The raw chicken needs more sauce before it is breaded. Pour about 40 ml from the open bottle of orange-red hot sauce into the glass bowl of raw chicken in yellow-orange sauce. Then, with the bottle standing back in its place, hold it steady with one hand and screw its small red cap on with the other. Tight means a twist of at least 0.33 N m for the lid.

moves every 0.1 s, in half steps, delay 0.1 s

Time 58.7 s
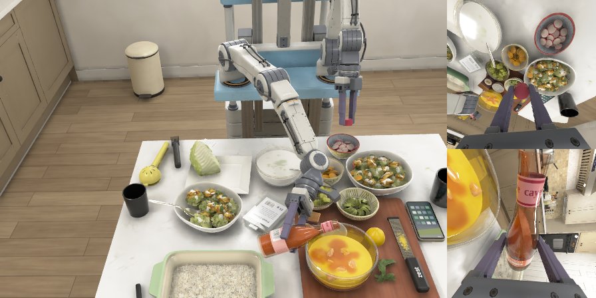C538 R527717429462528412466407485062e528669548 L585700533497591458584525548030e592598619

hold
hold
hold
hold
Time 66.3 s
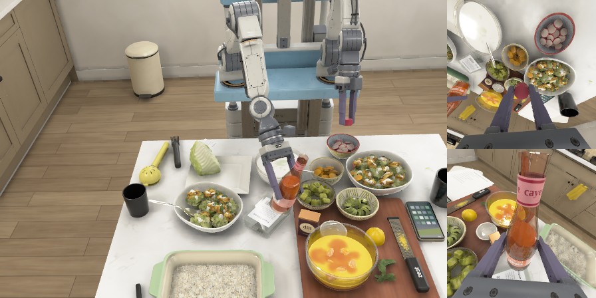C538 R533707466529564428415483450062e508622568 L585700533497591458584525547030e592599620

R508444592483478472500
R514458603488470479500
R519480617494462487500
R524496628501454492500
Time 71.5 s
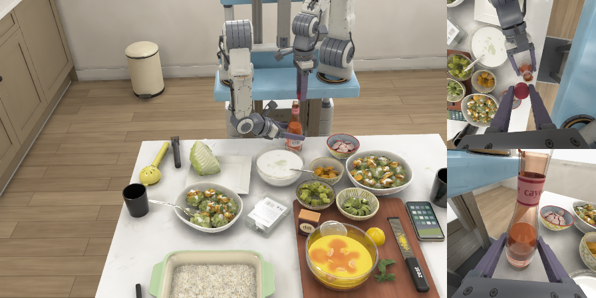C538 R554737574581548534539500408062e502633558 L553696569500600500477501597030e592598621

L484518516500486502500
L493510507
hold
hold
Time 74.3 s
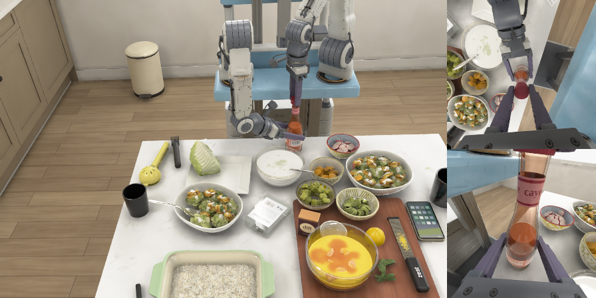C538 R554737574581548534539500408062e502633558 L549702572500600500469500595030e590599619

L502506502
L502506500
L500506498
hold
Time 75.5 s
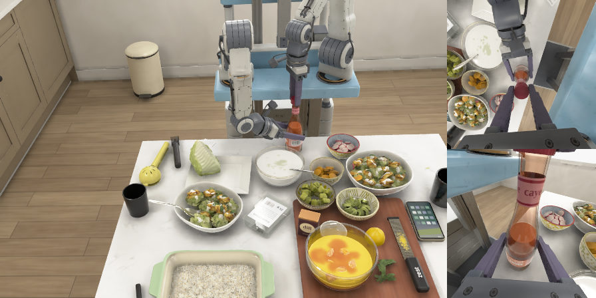C538 R554737574581548534539500408062e502633558 L549702572500600499469501595030e590599619

L504506500
L504506498
L502506498
L500506498
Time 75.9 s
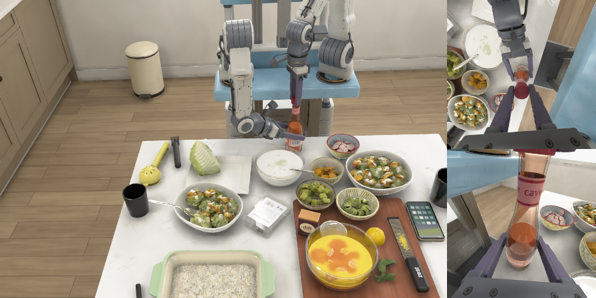C538 R554737574580549534539500408062e503632558 L549702572500600500469500595030e590599619

hold
L498504498
L498504498
L496506498
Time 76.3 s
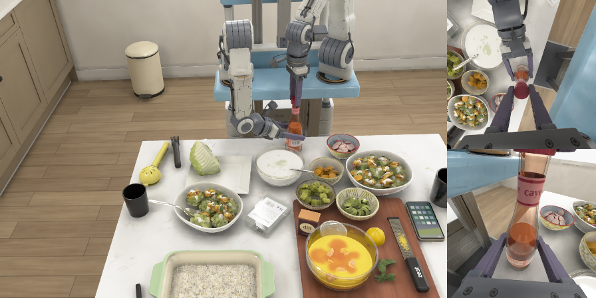C538 R554737574581548534539500408062e502633558 L549702572500600500469500595030e590599619

L496506500
L496504502
hold
R500498500 L496504502
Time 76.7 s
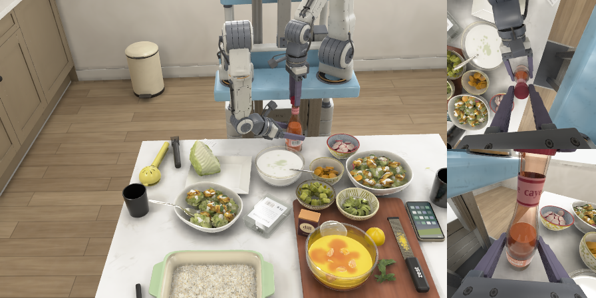C538 R554737574581548534539500408062e502633558 L549702572500600500469500595030e589599618

L498504504
L501506506
hold
L503504506
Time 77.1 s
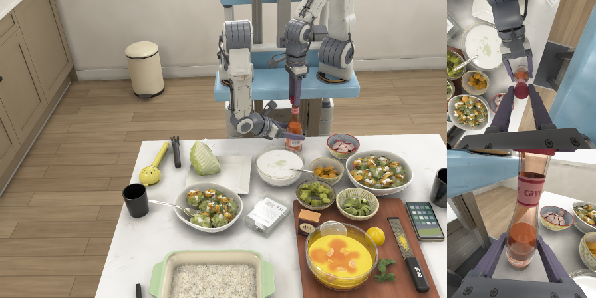C538 R554737574581548534539499408062e502633558 L549702572500600499469501595030e590599619

L505506506
L507506505
L506506503
L506506501
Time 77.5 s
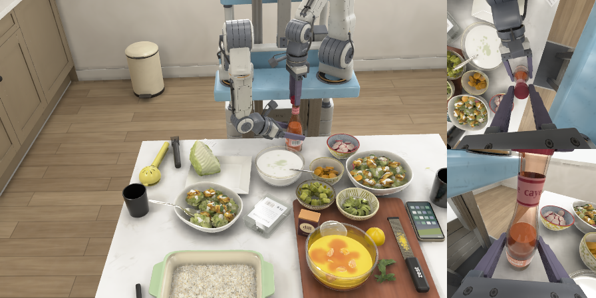C538 R554737574580549534539499408062e503632558 L549702573499600499469501595030e590599619

L508506501
hold
L506506499
L506506497
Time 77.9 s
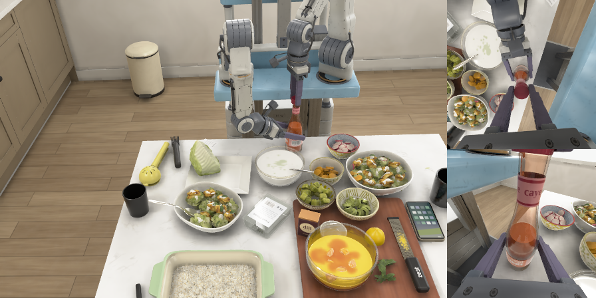C538 R554737574580549534539500408062e503632558 L549702573499600499469501595030e591599620

hold
hold
L504506498
L502506496
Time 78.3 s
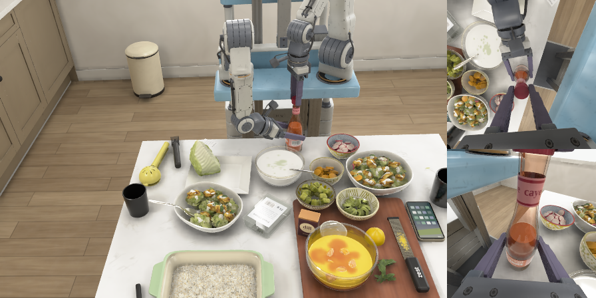C538 R554737574580549534539500408062e503632558 L550702572499600499469500595030e590599620

L501506494
L500506496
hold
L498502498
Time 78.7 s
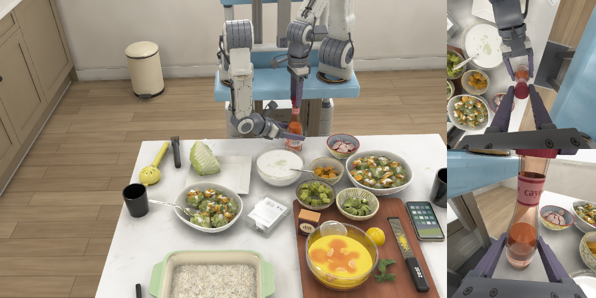C538 R554737574581548534539500408062e503633558 L550703572500600500469500595030e590599619

L500500498
L500502500
L500506500
L500508500
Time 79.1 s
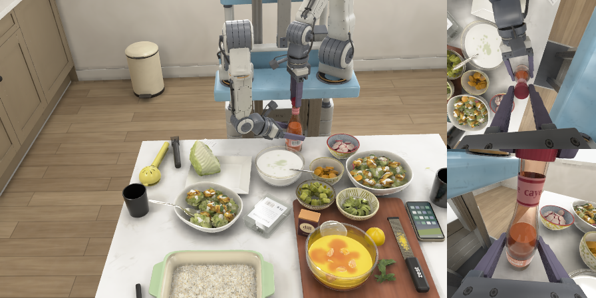C538 R554737574581548534539500408062e502633558 L550703572500600500469500595030e589599618

L500508500500500500500
L500508500
L500506500
L500506500502500500500
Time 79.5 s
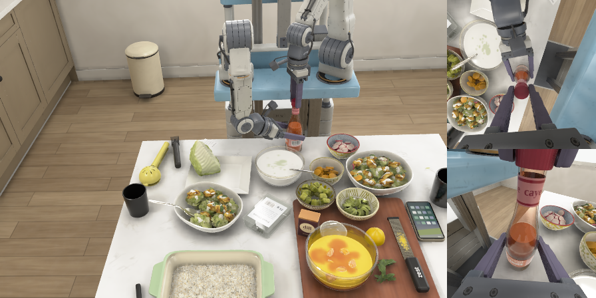C538 R554737574581548534539500408062e502633558 L550704572500600500469500595030e589599618

L500506500
L500506500
L500506500500500502500
L500508502
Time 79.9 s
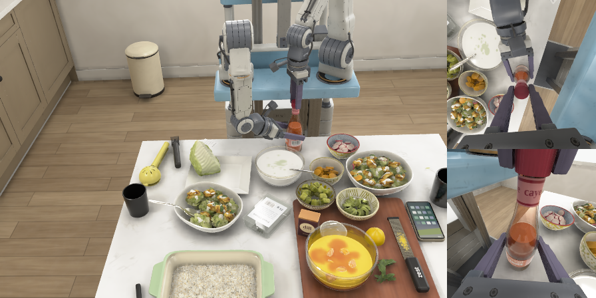C538 R554737574581548534539501408062e502633558 L550705572500600501469499595030e588599617

hold
L498510500
L500510500500500500500
L500508502
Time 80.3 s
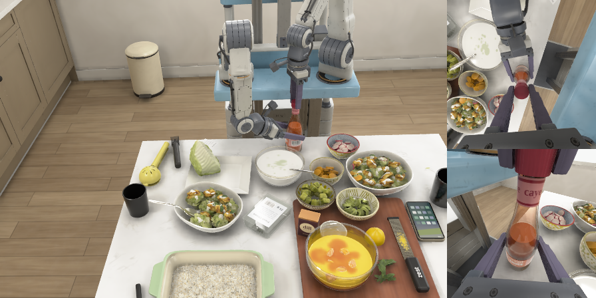C538 R554737574581548534539500408062e502633558 L549705572499600501469499595030e588599617

L500506502500500498500
hold
hold
R500498500500500500500 L500500500500500500500
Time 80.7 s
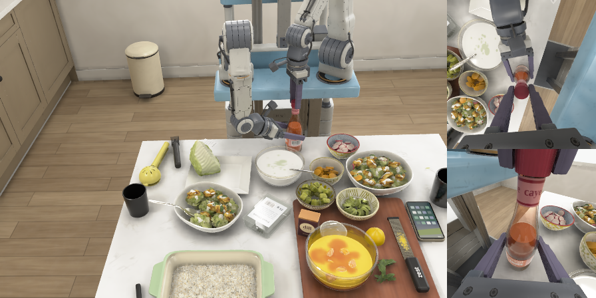C538 R554737574581548534539500408062e502633558 L549705572500600500469500595030e588599617

hold
hold
hold
hold
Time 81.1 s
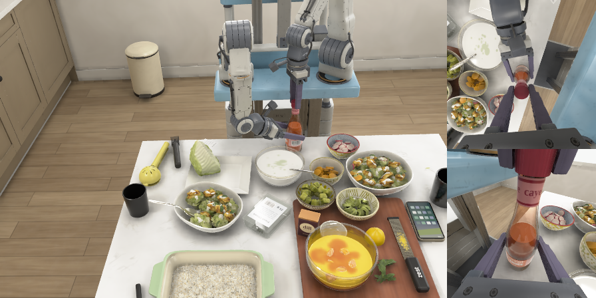C538 R554737574581548534539500408062e502633558 L549705572500600500469500595030e588599617

L500500500500506500500
L500502500500526500500
L500502502500552500500
L500502502500582500500
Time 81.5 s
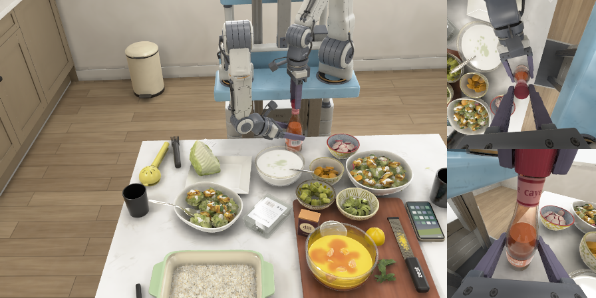C538 R554737574581548534539500408062e502633558 L549705572500600500476500597030e588599617

L500504502500602500500
L500504502500614500500
L500502502500618500500
L502502502500620500500
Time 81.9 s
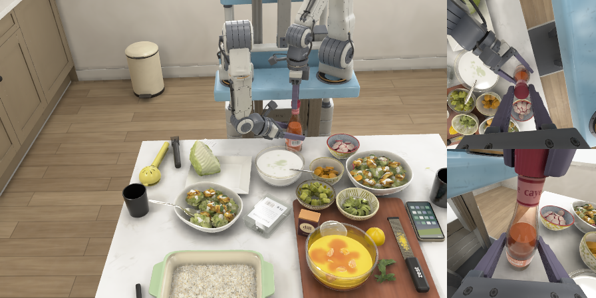C538 R554737574581548534539500408062e502633558 L549705572500600500533500594030e588599617

L502502502500620500500
L502504502500620500500
L502504502500620500500
L502502502500620500500
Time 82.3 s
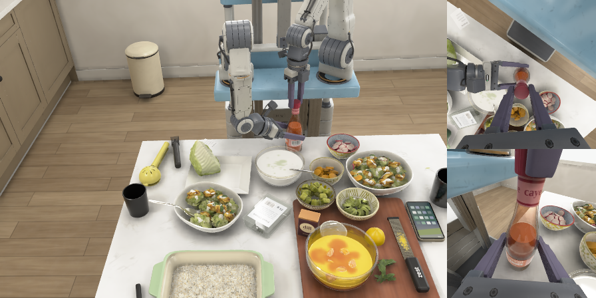C538 R554737574581548534539500408062e502633558 L550705572500600500590500544030e589599617

L502502500500620500500
L502502500500618500500
L502504500500618500500
L502504500498618500500
